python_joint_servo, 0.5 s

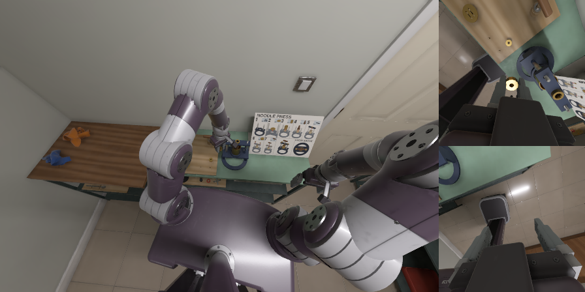R joints 28 -5 28 133 0 24 -27, 258 -293 331, 0 0 -100, 0 -100 0, 94. L joints -13 30 24 105 -2 22 66, 410 108 236, 0 1 -100, 77 -64 -1, 26. Torso joints 874. Camera 8 15 934, 51 12 -85, 23 -97 0
right.servo_j([0.483, -0.093, 0.493, 2.315, -0.007, 0.426, -0.477])
right.gripper.move(0.094)
left.servo_j([-0.234, 0.526, 0.418, 1.826, -0.034, 0.378, 1.144])
left.gripper.move(0.026)
torso.move(0.874)

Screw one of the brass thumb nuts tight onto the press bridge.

right.servo_j([0.484, -0.093, 0.493, 2.315, -0.004, 0.426, -0.481])
left.servo_j([-0.430, 0.680, 0.284, 1.550, 0.005, 0.638, 1.674])
left.gripper.move(0.016)
